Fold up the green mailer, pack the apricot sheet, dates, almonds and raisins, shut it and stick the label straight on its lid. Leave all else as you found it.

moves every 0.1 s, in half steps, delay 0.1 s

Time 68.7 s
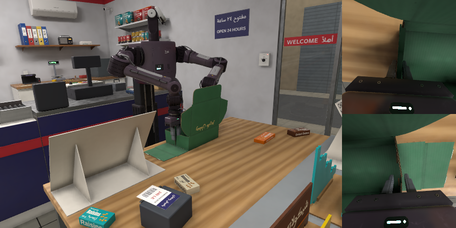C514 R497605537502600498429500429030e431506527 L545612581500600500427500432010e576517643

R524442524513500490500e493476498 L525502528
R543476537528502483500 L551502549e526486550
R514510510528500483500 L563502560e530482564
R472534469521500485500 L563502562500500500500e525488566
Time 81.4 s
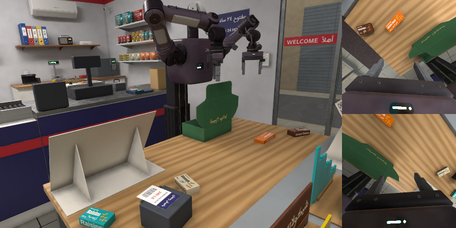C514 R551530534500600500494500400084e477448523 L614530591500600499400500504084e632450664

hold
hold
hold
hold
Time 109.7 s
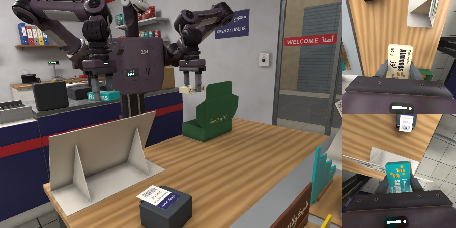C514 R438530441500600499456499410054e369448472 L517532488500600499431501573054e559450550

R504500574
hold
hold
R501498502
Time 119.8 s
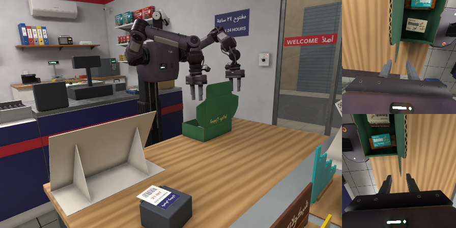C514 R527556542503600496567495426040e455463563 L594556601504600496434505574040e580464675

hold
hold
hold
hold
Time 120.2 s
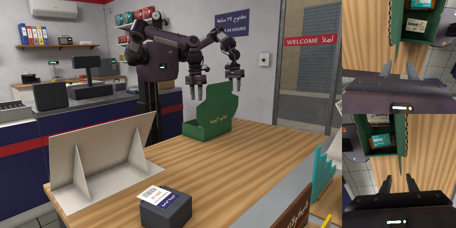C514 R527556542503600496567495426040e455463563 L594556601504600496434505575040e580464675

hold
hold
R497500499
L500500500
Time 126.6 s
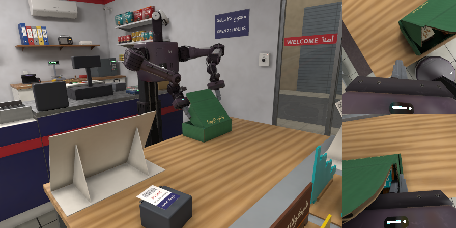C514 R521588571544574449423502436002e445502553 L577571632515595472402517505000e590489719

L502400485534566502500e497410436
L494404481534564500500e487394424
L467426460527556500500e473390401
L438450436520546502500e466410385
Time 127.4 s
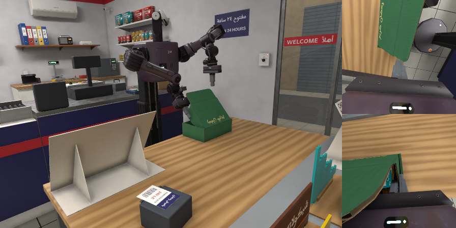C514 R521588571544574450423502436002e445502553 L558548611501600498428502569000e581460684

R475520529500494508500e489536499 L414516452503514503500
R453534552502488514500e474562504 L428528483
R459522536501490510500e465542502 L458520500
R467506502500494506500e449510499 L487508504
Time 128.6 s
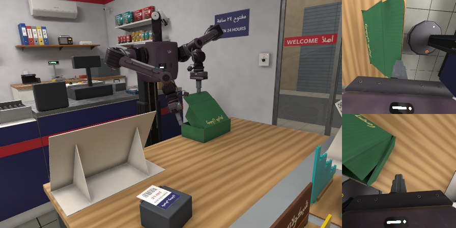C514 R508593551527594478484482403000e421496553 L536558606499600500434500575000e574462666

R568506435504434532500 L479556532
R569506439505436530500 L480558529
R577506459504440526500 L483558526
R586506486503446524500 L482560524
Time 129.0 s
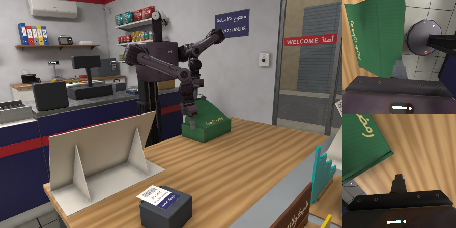C514 R526595536510599494541490409000e453493555 L531571613499600500434499575000e576470663

R590506526503460518500e641512561 L483580526e500542475
R591508564503476510500e614518565 L481608527e494562462
R590510581504484505500e602526571 L487614519e497572463
R587512584503486503500 L494604508e493568471
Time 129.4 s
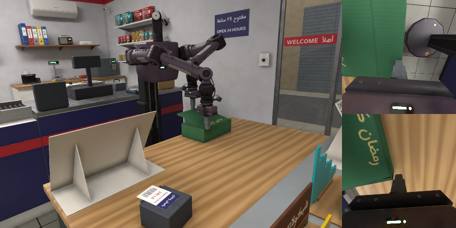C514 R547598547501600499561498421000e480497569 L528593617499600500434499575000e576482656

R581520586503488501500 L499566503
R572528589501492502500 L500526500
R540522567 L506518494
R504510539 L516532484
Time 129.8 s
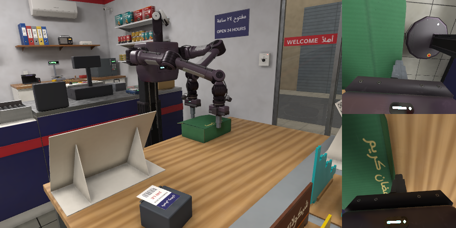C514 R562602563500600500567500425000e494504583 L528602617499600500434500575000e575488654

R485504511 L522530476
R485504507502500499500 L519518475
R486502509 L519502475
L518490478
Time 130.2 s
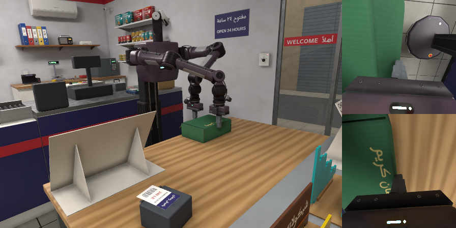C514 R562603565501600499566499425000e494504584 L531608614499600501434498575000e574492653

L514476479
L513468481
L513458481
L513448481e503464510
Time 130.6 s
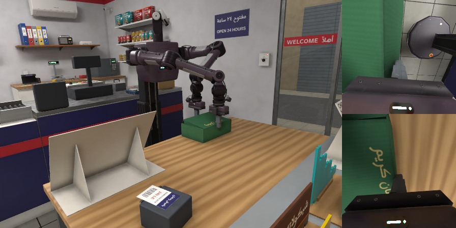C514 R561603565501600499566499425000e493504583 L534602610499600501434499575000e575488654

L513438481e501458510
L514434479e502460512
L516454478e500474508
L518480478
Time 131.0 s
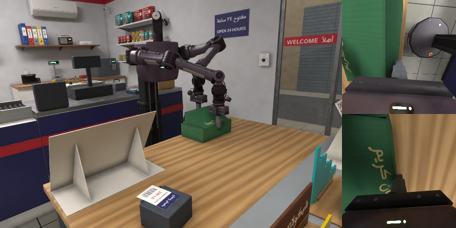C514 R561603565501600499566499425000e493503583 L537592607499600501434499575000e575482655

L512506484
L502524493
L497530499
R492502507 L496528501
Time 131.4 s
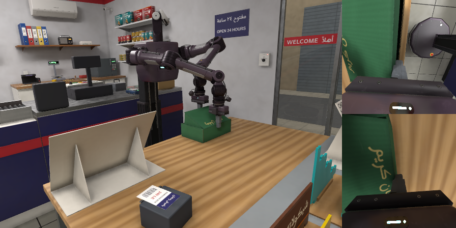C514 R561603565501600499566499425000e493504583 L538595606499600501434499575000e575484654

R499498498 L488512510
R506488486 L479490521
R490452469 L481446519e505466515
R459416463 L490406509e503442524
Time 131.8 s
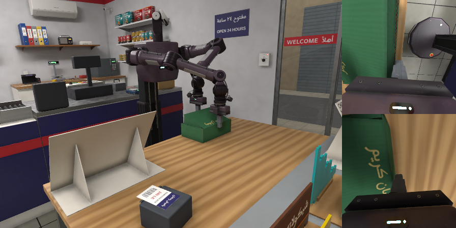C514 R562601563500600500566500425000e495505586 L535595609499600500434500575000e575485655

R424412465 L495424504e499456517
R402430476 L494470500
R394444483 L496494499
R388450489
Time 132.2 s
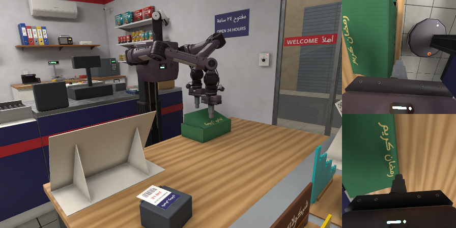C514 R543583556501600499566499425000e473488564 L535583609500600500434500575000e576476659

R384450492
R382450493e388464462
R411464496e423474480
R458486500
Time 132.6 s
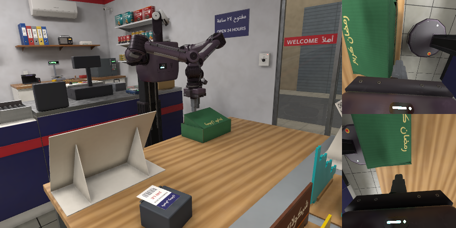C514 R520573554501600499566499425000e449480556 L534583609500600500434500575000e576476659

hold
hold
hold
hold
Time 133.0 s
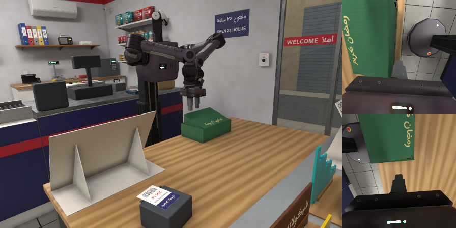C514 R519573554500600500566500425000e449480556 L535583609499600500434500575000e576476659

L511498474
L527496445
L532498435
L530502440
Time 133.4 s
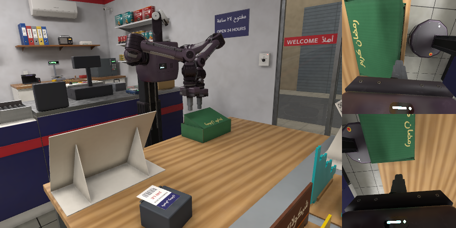C514 R519573554500600500566500425000e449480556 L539583601500600500434500575000e574476656

L512526471
L493552504e492532480
L488554516e496528487
L493544513
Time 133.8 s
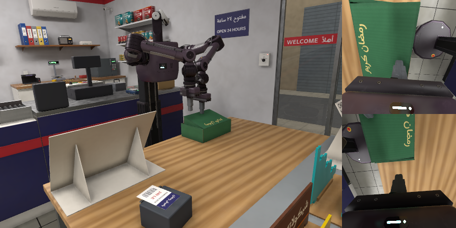C514 R519573554500600500566500425000e449480556 L540590596500600500434500575000e572481652

L496536508
L497530505
L497522505
L499516504
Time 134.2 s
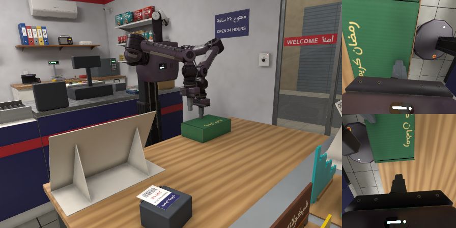C514 R519573554500600500566500425000e449480556 L540598597500600500434500575000e571486650

L499510504
hold
hold
hold
R497454505497500499500e499464509 L502450512500500500528
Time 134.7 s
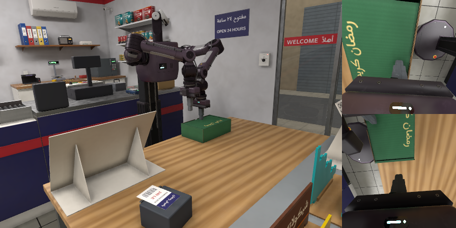C514 R519573554500600500566500425000e449480556 L540599597500600500434500575000e571487650

R495412506496500495540e484432516 L507400523
R487396510489500491540e460432514 L515382541
R478400515483500486540e447436519 L521390561
R476402516480502483539e439444519 L525396568
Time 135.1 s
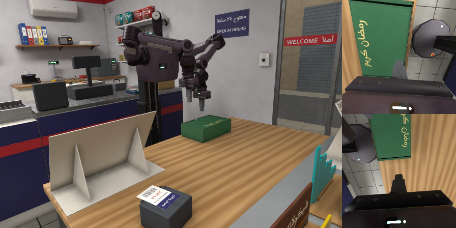C514 R518558555504600496566494425003e443469558 L542582601500600499434500575001e575476657

R473406515479502481500e434456518 L528398569
R475406514479500479500e432456525 L530398568
R475412514479500481500e440460529 L528398569
R483446512486500490500 L526398571e498454595
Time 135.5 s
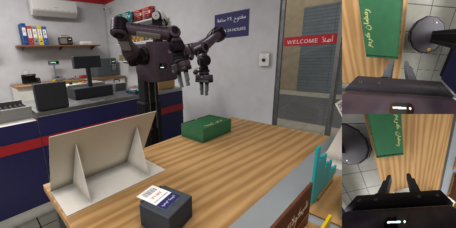C514 R512534558520595478563470428042e423455565 L549557618500600499434501575028e581461683

L528398571e482444598
R502500499 L530400568e468440600
L526406563e469458589
L514440540
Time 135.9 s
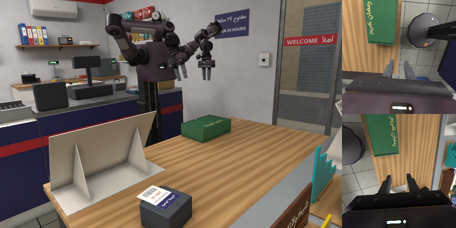C514 R510530559523594474562465429042e422455566 L554538631500600499434501575028e578452701

R497498503 L503478516
hold
hold
hold
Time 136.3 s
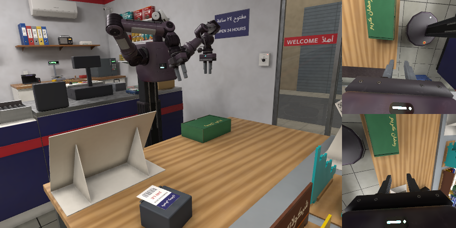C514 R510530559523594474562465429042e422455566 L556530636500600499434500575028e576450708

hold
hold
R499498504
hold
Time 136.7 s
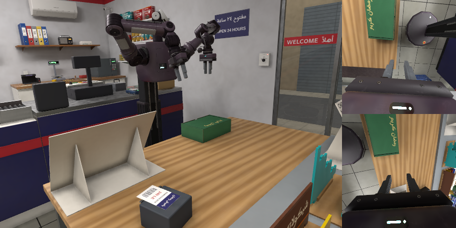C514 R510530559523594474562465429042e422455566 L556530636500600500434500575028e576450708

hold
hold
B501498500
B503492500
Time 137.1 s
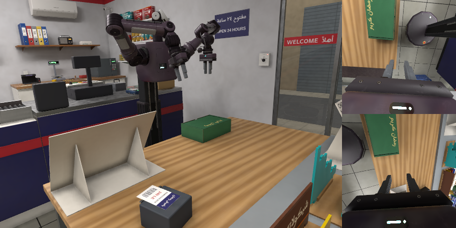C514 R511530559523594474562465429042e422454565 L556530636500600500434500575028e576450708

B506483501
B510473502
R493502492502500499500 B514464502
B517457502
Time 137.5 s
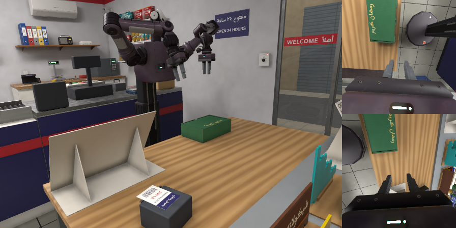C514 R506529550523594474562466430042e417455555 L551530626500600499434500575028e570449697

R494500495 B519451502
B520446502
B522442503
B523440503
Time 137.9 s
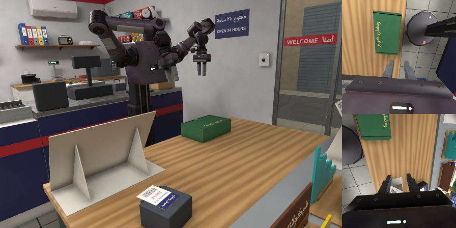C514 R495530527523594475563466430042e407455532 L540530604500600500433500574028e559450676

B523438503
L497500499 B523438503
B523440503
B522442503
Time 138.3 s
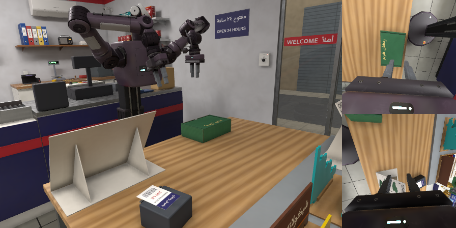C514 R484530504523594475563466431042e397455512 L528530582500600500433500574028e548450657

B521446503
B519452503
B516458502
B513465502
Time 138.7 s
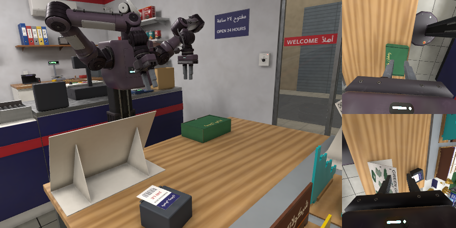C514 R473530482524594475564466431042e387455489 L517530560500600500432500573028e536450635

B510473501
B507482501
B503491500
hold
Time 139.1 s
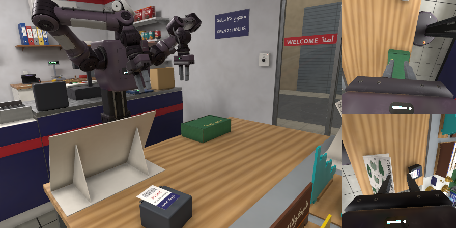C514 R469530472524594475564466431042e381454476 L512530550500600500432500573028e530450624

hold
hold
hold
hold
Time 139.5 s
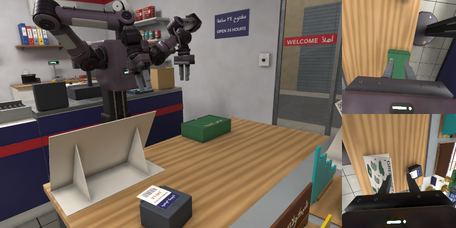C514 R469529473523594475564466432042e381454476 L512530551500600499432500573028e530450623

R499522450499496496500
R504542405496492495500
R504550386494492495500
R504550386494492494500e490536482
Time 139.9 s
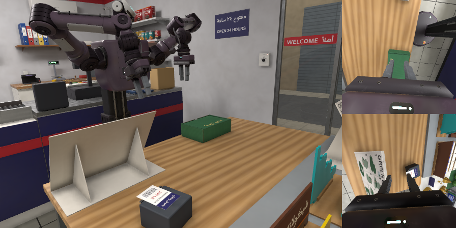C514 R470536459526593475566464434042e379459474 L512530551500600500432500573028e530450623

R505550387493492492500e492546480
R505548387494492494500e499552477
R505550387494492494500e508550479
R505550387494492494500e513548481
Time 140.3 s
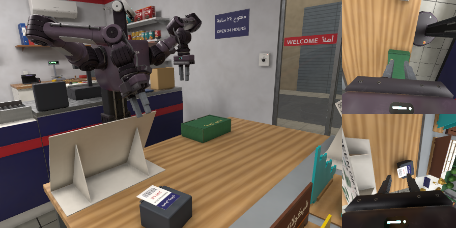C514 R471547434532591473568458440042e377469469 L512530550500600500432500573028e530450623

R505554389494492494500
R505562396494492494500
R505578417494492494500
R502596441494494494500
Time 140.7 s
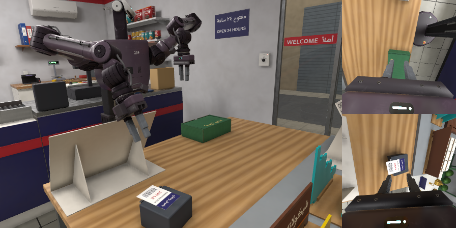C514 R472564408538588472570453446042e383481465 L512530550500600500432500573028e530449623

R501610470494496495500
R500610492497496497500
R501568502
R501520504
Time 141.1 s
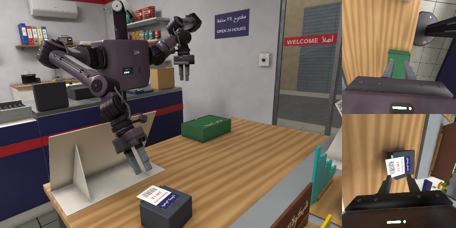C514 R472585404540587472571451449042e387490463 L512530550500600500432500573028e530449623

hold
hold
R499498503
hold
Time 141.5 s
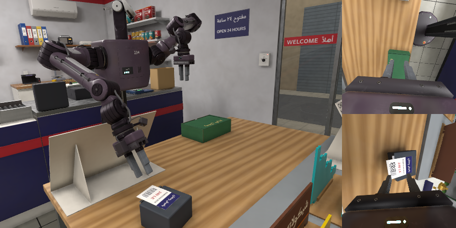C514 R472585404541587471571450450042e387491463 L512530551500600500432500573028e530449623

R501500502
hold
R501498502
hold
hold
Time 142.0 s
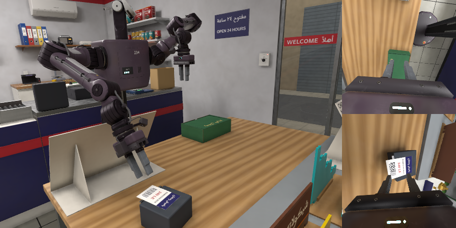C514 R472585404541587472571450450042e388492463 L512530550500600500432500573028e530449623

R500536508500500500504
R501574510497500499500
R509574501
R518550492
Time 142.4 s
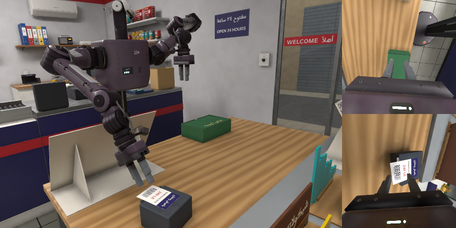C514 R473596405541587471571450450046e389496463 L512530550500600500432500573028e530449623

R518512492500500500500
R511480495500500500484
R507466496
R508470498500500500460
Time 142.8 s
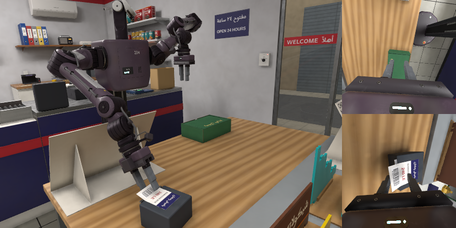C514 R477597402541586471570450450046e395499463 L512530550500600500432500573028e530449623

R506480498500500500460
R500490500500500500466
R494500506
R487504510
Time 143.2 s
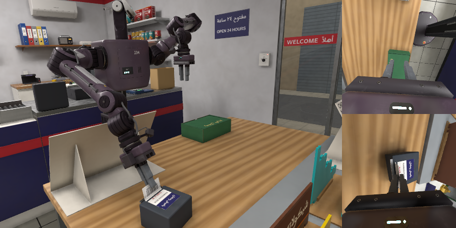C514 R476595402541587471571450450000e394498463 L512530550500600500432500573028e530449623

R494502506
hold
hold
hold
